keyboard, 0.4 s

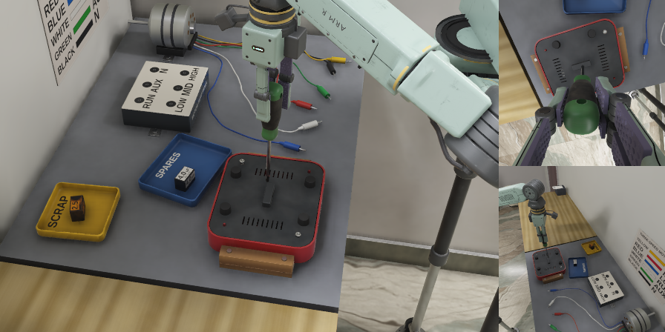R 32 634 822, 0 100 0, 46 0 89, 31. Base. Camera 886, 0 68 73, 100 0 0

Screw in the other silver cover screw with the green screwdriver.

> a13 f1 w29 q40 x30
